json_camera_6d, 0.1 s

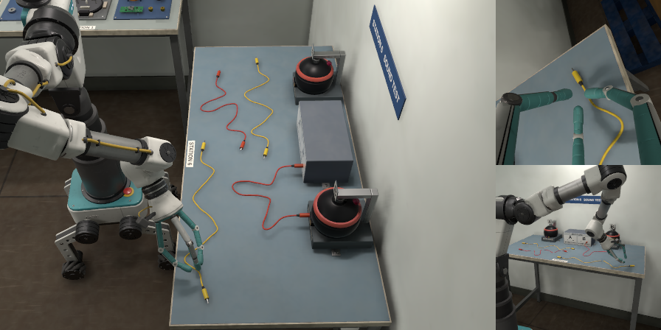R -133 251 1185, 42 89 19, -43 1 90, 21, tips 0 -17 199, 15 8 199, -15 8 200. Base. Camera 1128, 0 -63 -77
{"arm": {"position": [-0.133, 0.251, 1.185], "rotation": [-0.800, 0.463, -0.382, -0.426, 0.011, 0.905], "gripper": 0.021, "thumb": [0.000, -0.017, 0.199], "index": [0.015, 0.008, 0.199], "middle": [-0.015, 0.008, 0.200]}, "base": [0.000, 0.000, 0.000]}

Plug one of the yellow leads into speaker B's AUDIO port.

{"arm": {"position": [-0.126, 0.264, 1.180], "rotation": [-0.800, 0.463, -0.382, -0.426, 0.011, 0.905], "gripper": 0.021, "thumb": [0.000, -0.017, 0.199], "index": [0.015, 0.009, 0.200], "middle": [-0.015, 0.009, 0.200]}, "base": [0.000, 0.000, 0.000]}
